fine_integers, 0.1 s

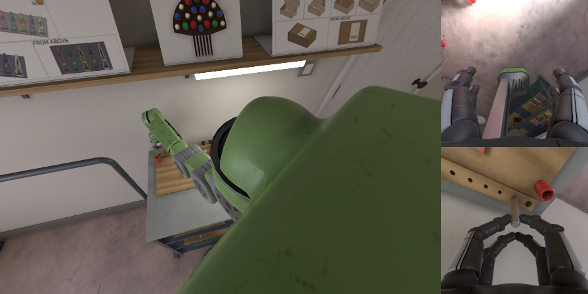R 677 -416 933, 28 -10 -95, 34 94 0, 10, tips 18 -11 146, 18 15 146, -18 6 146, -18 -4 146. L 48 571 1059, 0 0 -100, 100 -9 0, 126, tips 18 74 147, 18 -74 147, -18 -74 147, -18 74 147. Base. Head -60 52. Camera 71 -65 1662, 31 -54 -78, -87 -50 0
67699,-41591,93293,4872,27997,-751,993,1833,-1090,14616,1842,1504,14592,-1842,592,14597,-1842,-443,14589,4767,57060,105884,23195,21175,-99,12610,1842,7399,14658,1842,-7408,14654,-1842,-7408,14653,-1842,7406,14654,0,0,0,-10486,9012

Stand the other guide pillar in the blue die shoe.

67700,-41594,93607,4872,27994,-750,0,1833,460,13929,1842,-717,13606,-1842,-1533,13436,-1842,1737,13360,4742,57070,105876,23195,21175,-102,12610,1842,7402,14656,1842,-7410,14652,-1842,-7410,14652,-1842,7410,14652,19,10,1,-10506,9010
